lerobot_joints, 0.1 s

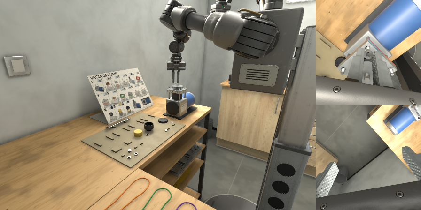R joints 170 37 -125 119 -83 60 -172, 337 -302 532, 0 0 -100, 53 85 1, 110. L joints 108 -15 -112 73 -69 24 -59, 509 -84 210, 0 0 -100, -85 -52 0, 15. Torso joints 820. Base. Camera -8 886 444, 53 -78 -34, -83 -56 0
{"right_j1.pos": 169.6, "right_j2.pos": 37.2, "right_j3.pos": -125.3, "right_j4.pos": 119.4, "right_j5.pos": -83.4, "right_j6.pos": 60.3, "right_j7.pos": -172.5, "right_grip.pos": 100, "left_j1.pos": 107.8, "left_j2.pos": -15.2, "left_j3.pos": -112.2, "left_j4.pos": 73.4, "left_j5.pos": -68.6, "left_j6.pos": 23.8, "left_j7.pos": -58.5, "left_grip.pos": 14, "t1.pos": 820.1, "forward.pos": 0.0, "left.pos": 0.0, "turn_left.pos": 0.0}

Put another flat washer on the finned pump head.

{"right_j1.pos": 169.6, "right_j2.pos": 37.2, "right_j3.pos": -125.2, "right_j4.pos": 119.4, "right_j5.pos": -83.3, "right_j6.pos": 60.3, "right_j7.pos": -172.4, "right_grip.pos": 100, "left_j1.pos": 107.7, "left_j2.pos": -15.2, "left_j3.pos": -112.2, "left_j4.pos": 73.5, "left_j5.pos": -68.5, "left_j6.pos": 23.7, "left_j7.pos": -58.5, "left_grip.pos": 11, "t1.pos": 820.1, "forward.pos": 0.0, "left.pos": 0.0, "turn_left.pos": 0.0}
